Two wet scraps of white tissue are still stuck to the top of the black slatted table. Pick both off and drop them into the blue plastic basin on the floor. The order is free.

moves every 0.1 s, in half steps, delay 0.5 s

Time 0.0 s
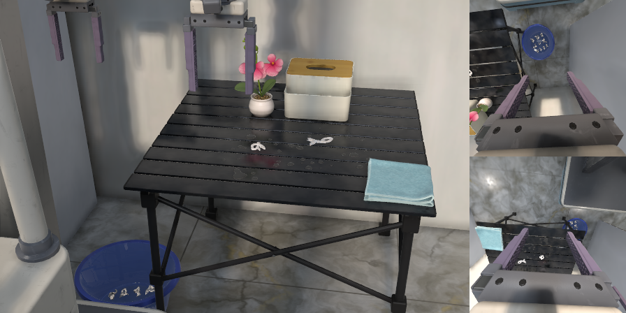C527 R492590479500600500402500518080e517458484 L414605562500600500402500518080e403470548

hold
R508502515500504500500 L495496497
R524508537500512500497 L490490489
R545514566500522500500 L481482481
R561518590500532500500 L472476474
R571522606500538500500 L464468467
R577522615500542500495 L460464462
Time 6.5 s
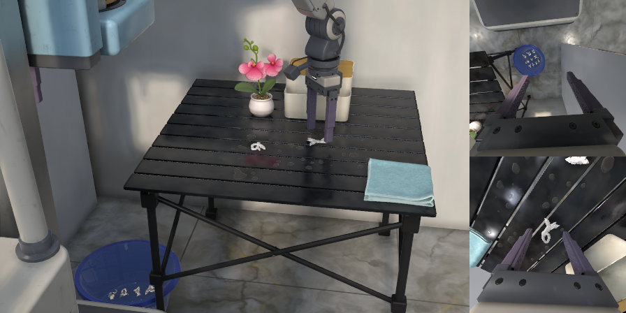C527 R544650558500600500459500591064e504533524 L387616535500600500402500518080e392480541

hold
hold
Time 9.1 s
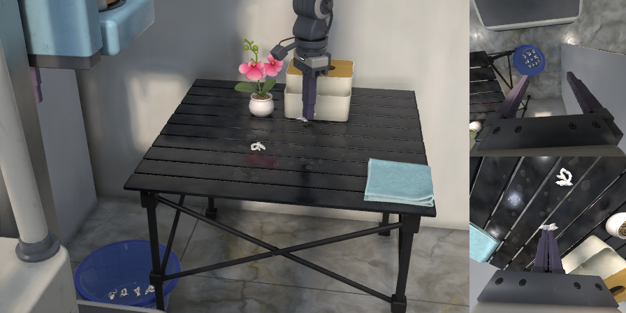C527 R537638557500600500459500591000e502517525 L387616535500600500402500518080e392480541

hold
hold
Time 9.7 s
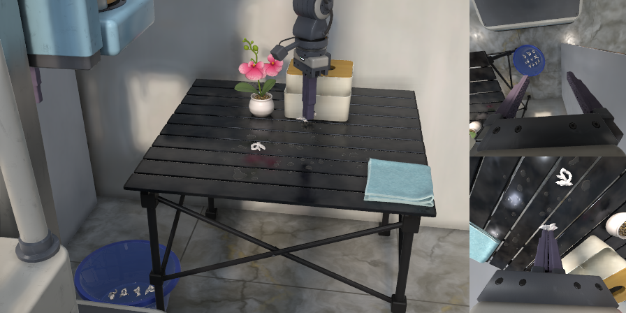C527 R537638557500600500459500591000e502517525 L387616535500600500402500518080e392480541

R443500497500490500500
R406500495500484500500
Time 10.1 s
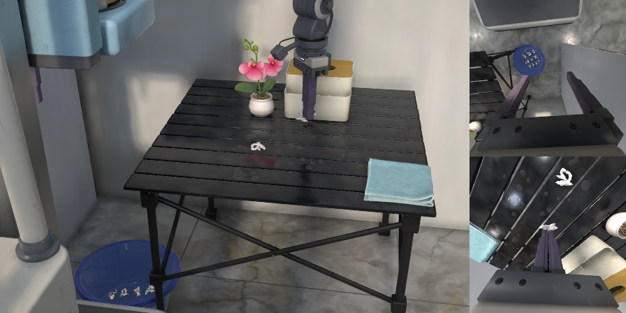C527 R537638557500600500459500591000e502517525 L387616535500600500402500518080e392480541

R356500488500476500500
R354500488500476500500
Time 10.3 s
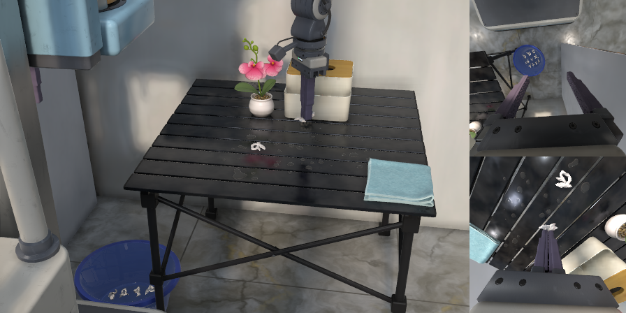C527 R533638557500600500457500590000e501516526 L387616535500600500402500518080e392480541

R354498488500476502500
R355498490500476502500
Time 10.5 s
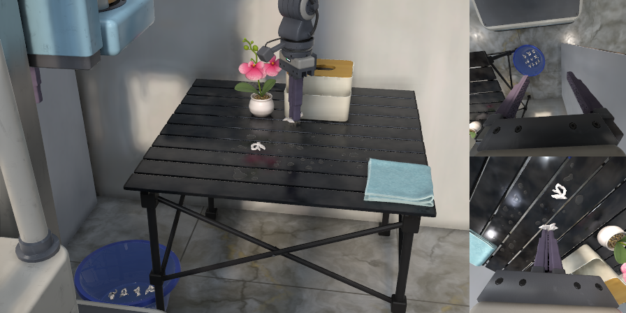C527 R527638556500600500454500589000e500514527 L387616535500600500402500518080e392480541

R355498490498476502500
R354500488498476500500
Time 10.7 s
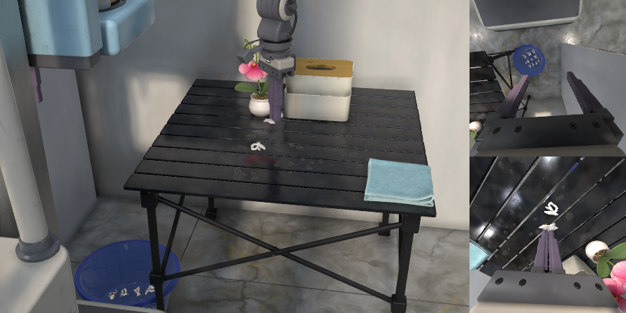C527 R513638555501600500447500585000e493507532 L387616535500600500402500518080e392480541

R356500488500476500500
R356500488500476500500
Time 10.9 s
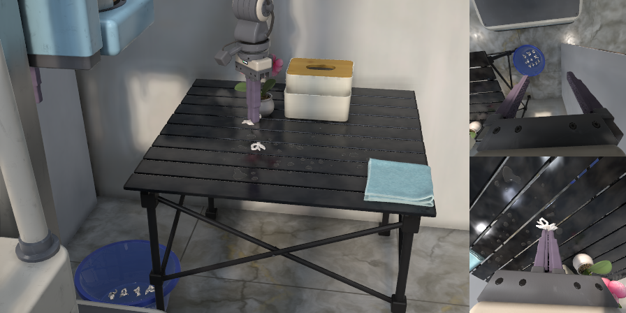C527 R501638554501600500441500581000e487505535 L387616535500600500402500518080e392480541

R357500490500476500500
R357506490500476500500
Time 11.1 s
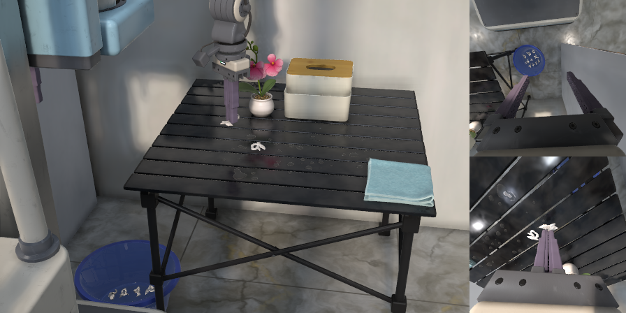C527 R489638553500600500436500577000e481503539 L387616535500600500402500518080e392480541

R357516490500476500500
R361532490500476502500
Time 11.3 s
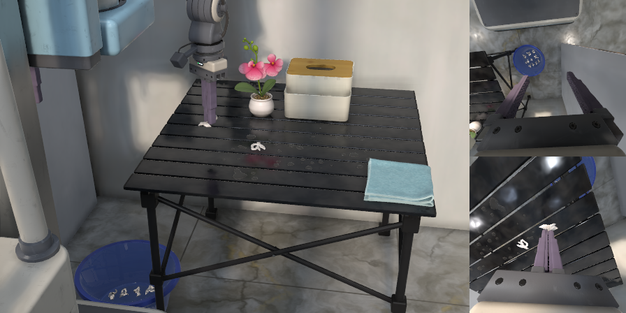C527 R480638552500600500432500573000e477502540 L387616535500600500402500518080e392480541

R365548491500476502500
R377570491500476502500
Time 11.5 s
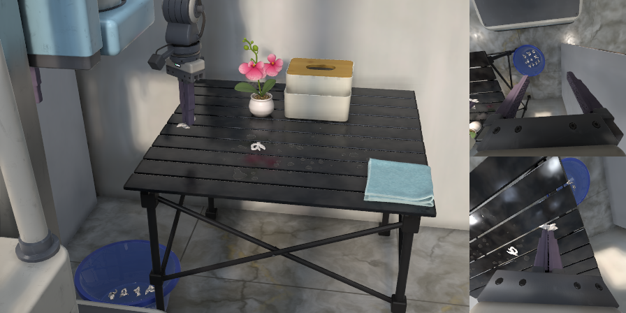C527 R465638551500600500426500567000e463501545 L387616535500600500402500518080e392480541

R392588493500476500500
R412608492500476500500
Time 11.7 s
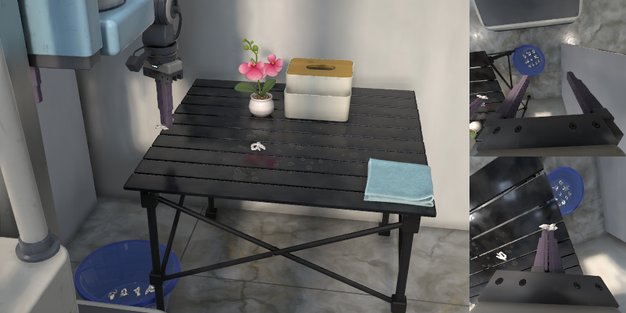C527 R454639550501600500421500562000e453502548 L387616535500600500402500518080e392480541

R432622494500476500500
R453634495500476502500
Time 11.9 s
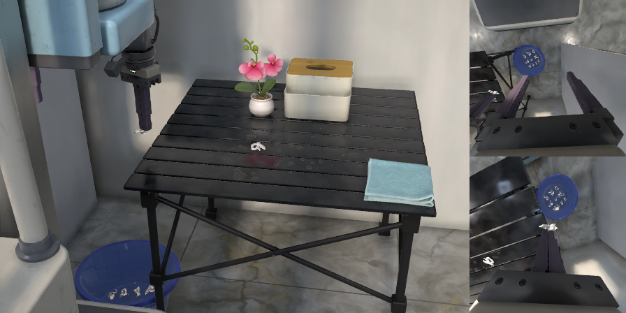C527 R442642549500600500417500556000e442505549 L387616535500600500402500518080e392480541

R469640497500476502500
R484642499500476502500
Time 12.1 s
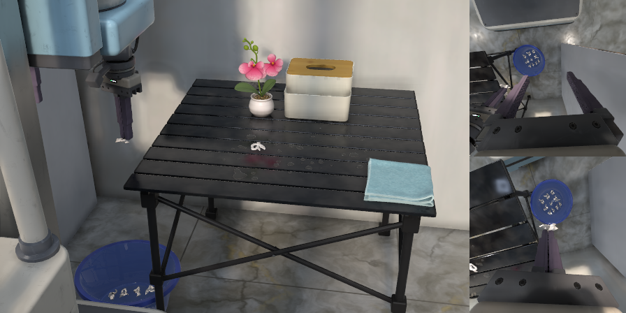C527 R435647549500600500415500552000e437508550 L387616535500600500402500518080e392480541

R494644499500476500500
R498644498500476500500
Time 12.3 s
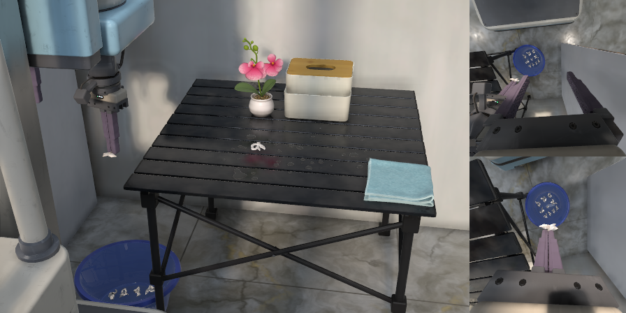C527 R427659548501600500411501545000e426521550 L387616535500600500402500518080e392480541

R500640498502476500500
R500620500502480500500
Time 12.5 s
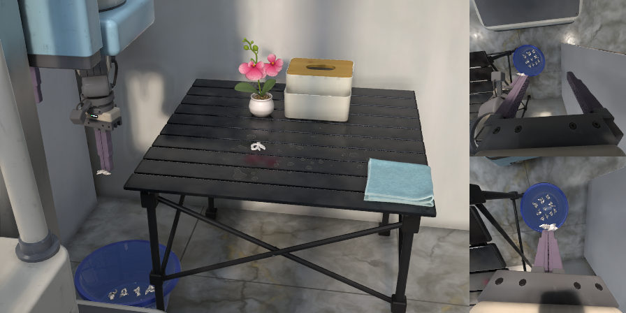C527 R423670548500600500408500539000e423533550 L387616535500600500402500518080e392480541

R500594500502484500500
R500558502
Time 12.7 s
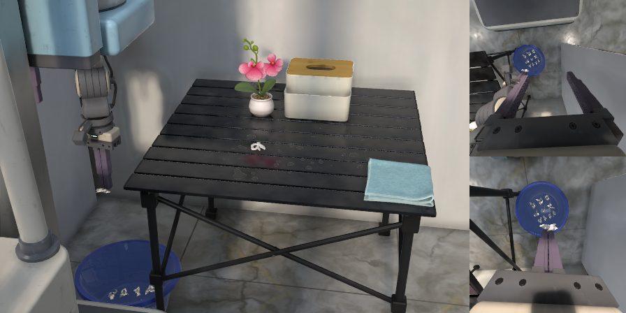C527 R423682548500600499405500532000e423545548 L387616535500600500402500518080e392480541

R500530500
hold
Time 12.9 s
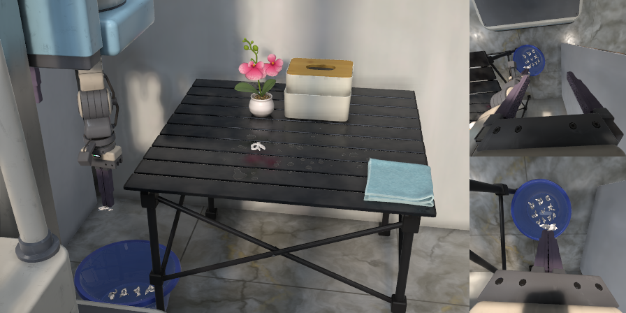C527 R423694548500600499403500526000e423557544 L387616535500600500402500518080e392480541

hold
hold
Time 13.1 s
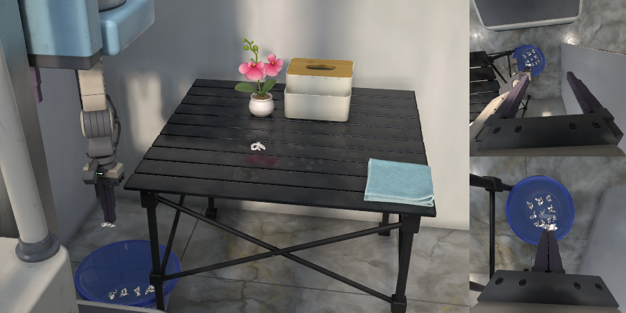C527 R423701548500600499402500522000e424562542 L387616535500600500402500518080e392480541

hold
R500500500500500500500
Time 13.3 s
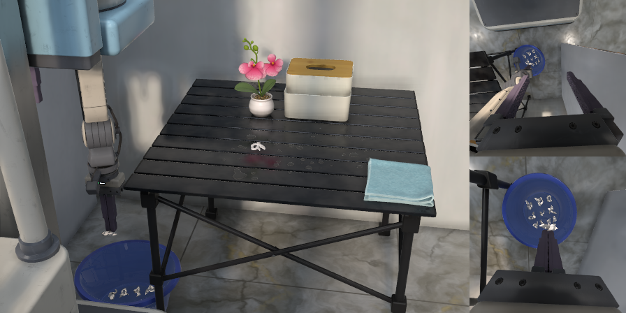C527 R423705548500600500402500519000e425568539 L387616535500600500402500518080e392480541

hold
hold
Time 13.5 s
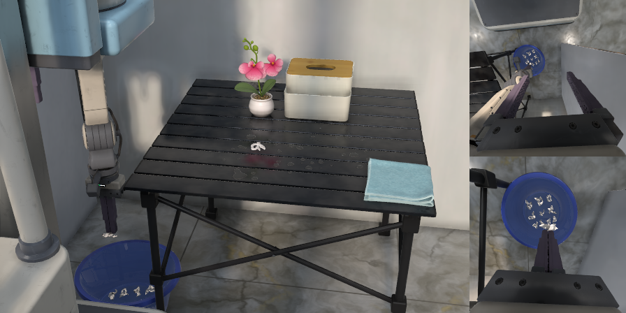C527 R423706548500600500402500519000e425570538 L387616535500600500402500518080e392480541

hold
hold
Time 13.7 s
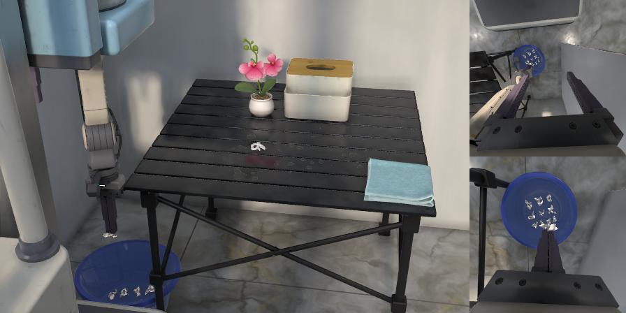C527 R423706548500600500402500519000e425570538 L387616535500600500402500518080e392480541

R500500500500500500540
R500500500500500500540
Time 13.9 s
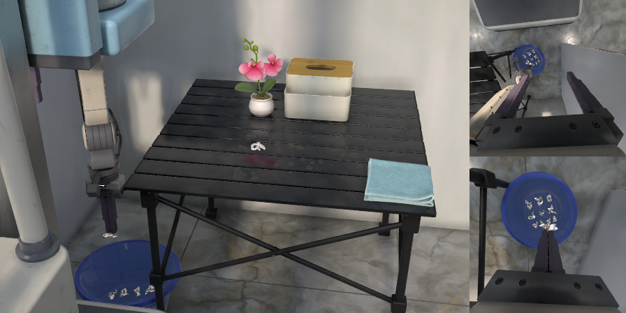C527 R423706548500600500402500519000e425570538 L387616535500600500402500518080e392480541

R500500500500500500537
hold
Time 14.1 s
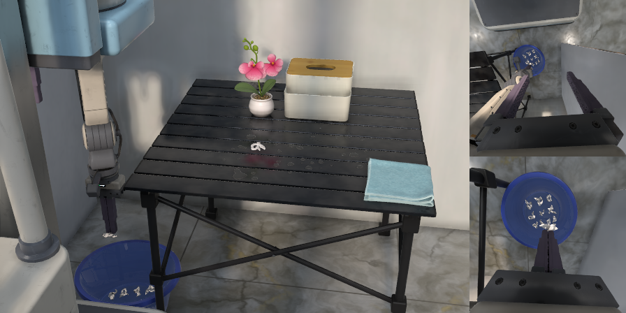C527 R423706548500600500402500519000e425570538 L387616535500600500402500518080e392480541

hold
hold
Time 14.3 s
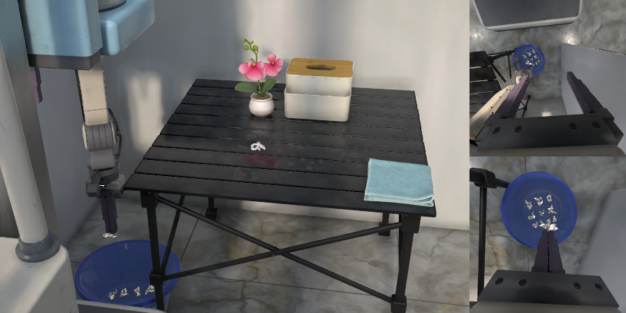C527 R423706548500600500402500519017e425570538 L387616535500600500402500518080e392480541

hold
hold
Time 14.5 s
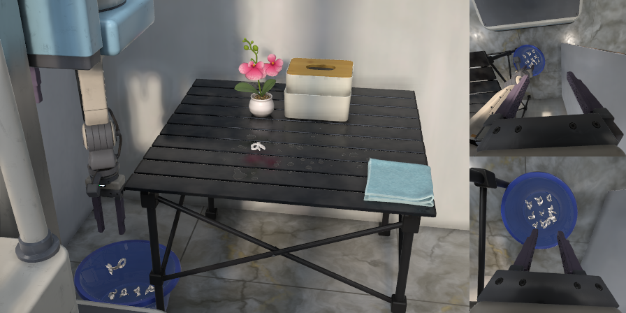C527 R423706548500600500402500519054e425570538 L387616535500600500402500518080e392480541

R500472500500498500500
R500444500500496500500
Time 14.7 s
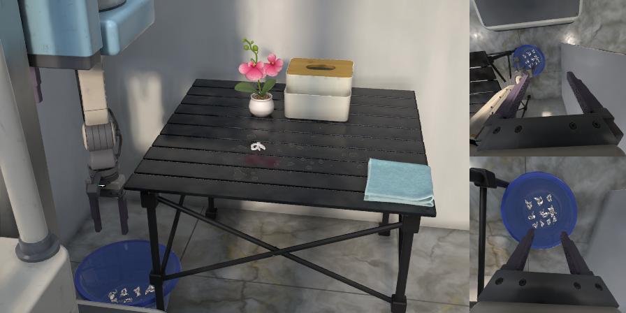C527 R423706548500600500402500519054e425570538 L387616535500600500402500518080e392480541

R500406502500494500500
R500384500500494500500
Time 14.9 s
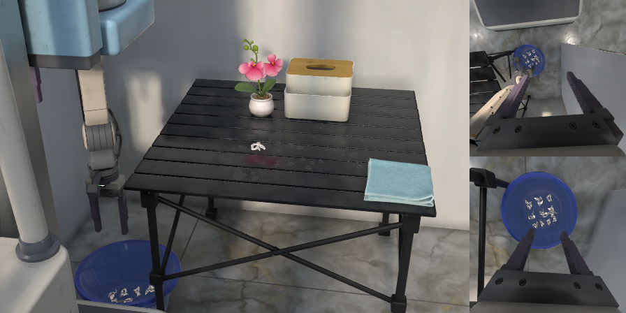C527 R423706548500600500402500519054e425570538 L387616535500600500402500518080e392480541

R500368500500494500500
R502362500500492500500
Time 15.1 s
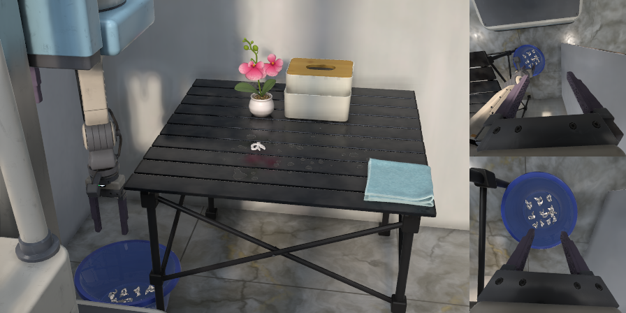C527 R423706548500600500402500519054e425570538 L387616535500600500402500518080e392480541

R506360499498492500500
R512360498498492500500
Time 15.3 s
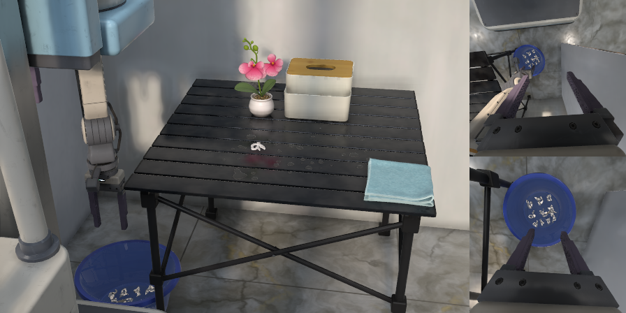C527 R422701548500600500402500517054e425566540 L387616535500600500402500518080e392480541

R524364498498492500500
R538368500500492500500
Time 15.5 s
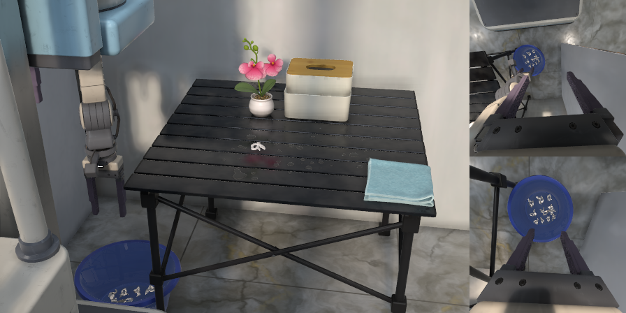C527 R423691548500600500401500516054e424557544 L387616535500600500402500518080e392480541

R559378501500492500500
R577388502500492498500
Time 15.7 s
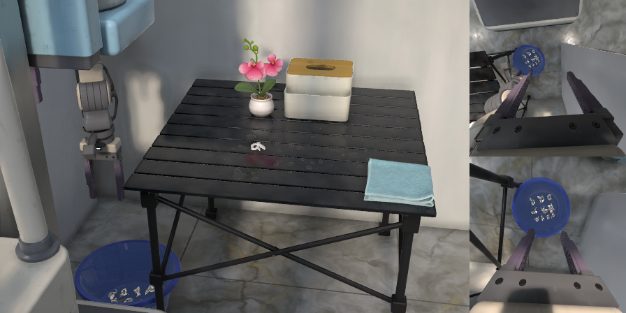C527 R423677548500600501401500513054e423540549 L387616535500600500402500518080e392480541

R597408501
R614428502498494498500
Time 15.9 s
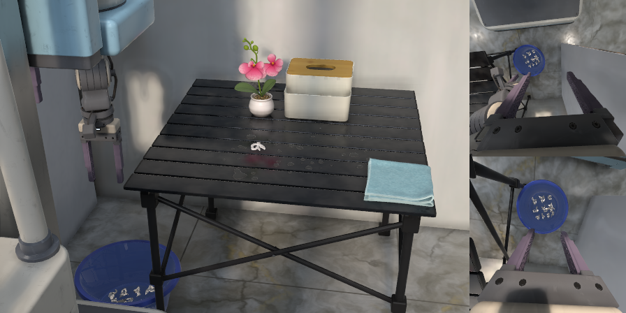C527 R424666548500600500401500511054e424529550 L387616535500600500402500518080e392480541

R626450502498492500500
R634468503500492500500
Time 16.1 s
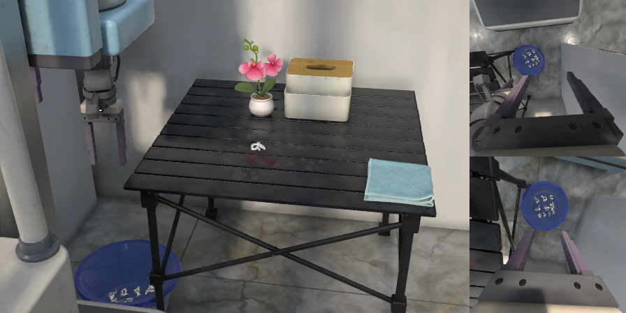C527 R428655548499600501400499509054e428518551 L387616535500600500402500518080e392480541

R638484503500492500500
R640496502500492500500
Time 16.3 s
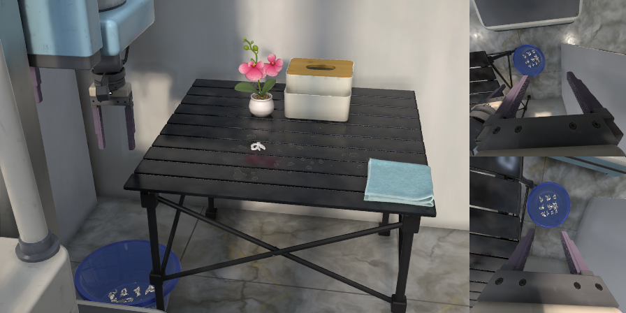C527 R433649549500600501400500507054e431514550 L387616535500600500402500518080e392480541

R640504502500492500500
R640508502500492498500
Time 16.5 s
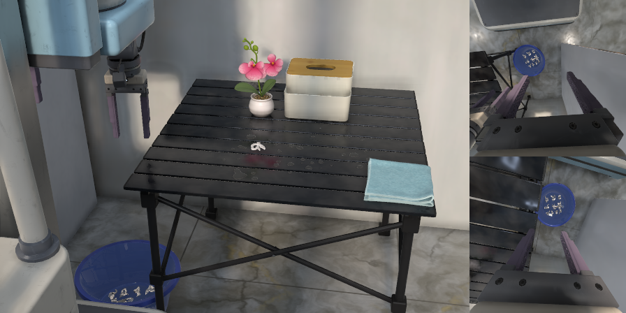C527 R443643549500600500400500505054e440507550 L387616535500600500402500518080e392480541

R640508504500492498500
R641508506500492500500
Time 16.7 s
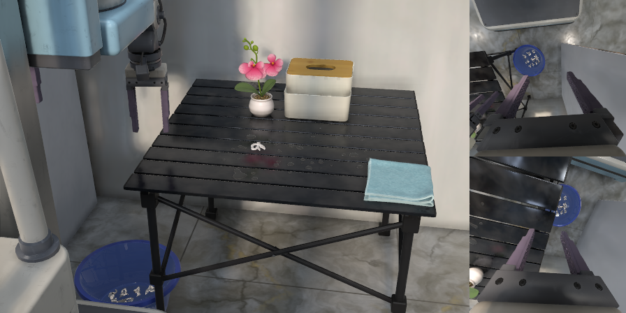C527 R457640549500600500400500502054e457503548 L387616535500600500402500518080e392480541

R641506506500494500500
R636506505500492500500
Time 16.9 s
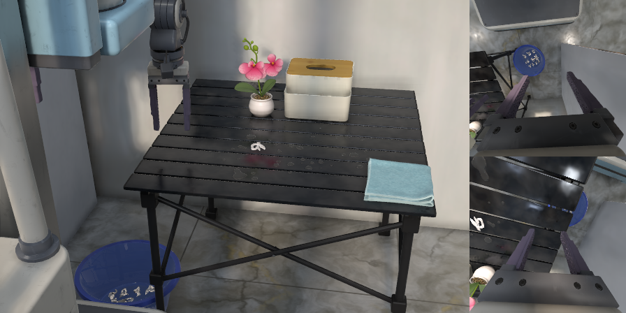C527 R468641550499600500400499500054e467504545 L387616535500600500402500518080e392480541

R618506502
R593504502500494500500
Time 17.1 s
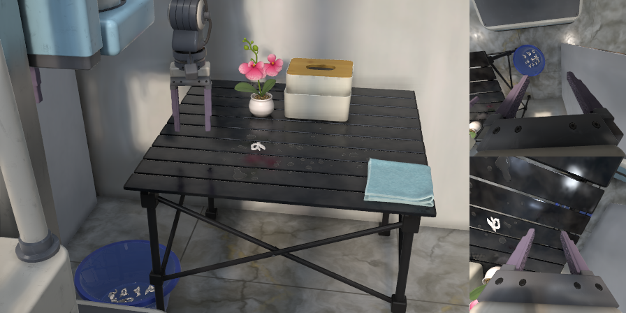C527 R479642550500600500400500498054e476505542 L387616535500600500402500518080e392480541

R559502501
hold
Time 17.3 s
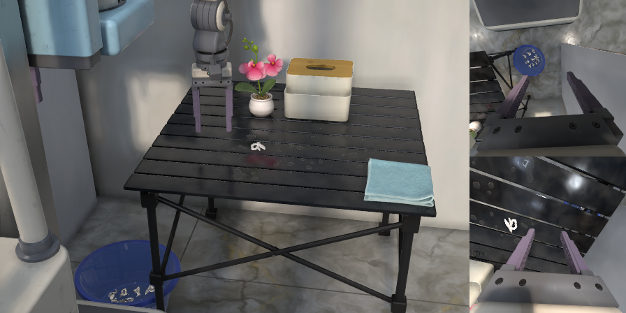C527 R488642550500600500400500496054e479506540 L387616535500600500402500518080e392480541

R510500500
hold
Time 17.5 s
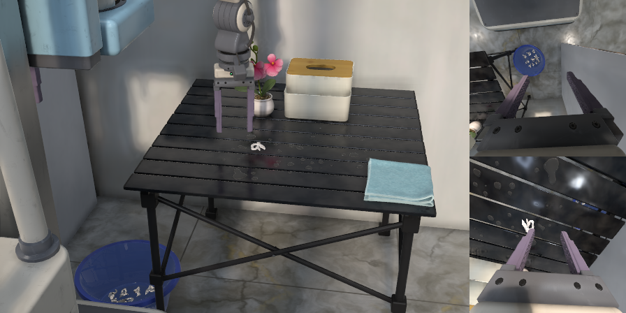C527 R501643551500600500400500494054e489508535 L387616535500600500402500518080e392480541

hold
R502518502
